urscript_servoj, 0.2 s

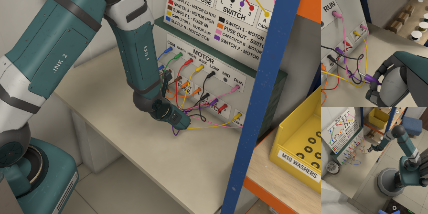R joints 32 43 127 -23 89, 500 -230 932, 68 29 -67, -13 -86 -50, 0, tips 17 37 105, 19 56 108, 6 45 63. Torso joints 759. Base. Camera -256 -394 1717, 69 19 -70, 28 -96 1
servoj([0.5503, 0.7561, 2.2159, -0.4059, 1.5587])
rq_move(255)
set_thumb([0.017, 0.037, 0.105])
set_index([0.019, 0.056, 0.108])
set_middle([0.006, 0.045, 0.063])
set_torso([0.759])
set_base([0.000, 0.000, 0.0000])

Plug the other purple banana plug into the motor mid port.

servoj([0.5682, 0.6859, 2.0854, -0.0707, 1.6859])
set_thumb([0.020, 0.054, 0.095])
set_index([0.022, 0.040, 0.097])
set_base([0.000, 0.000, -0.0005])
